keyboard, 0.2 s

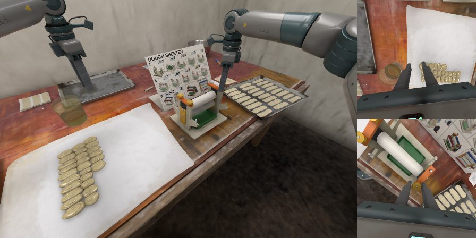R 206 338 602, 0 100 0, 32 0 95, 34. L -360 277 503, 0 100 0, 73 0 -68, 35. Base. Head 0 42. Camera 516, 0 67 74, 100 0 0

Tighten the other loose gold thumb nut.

R> w1 q24
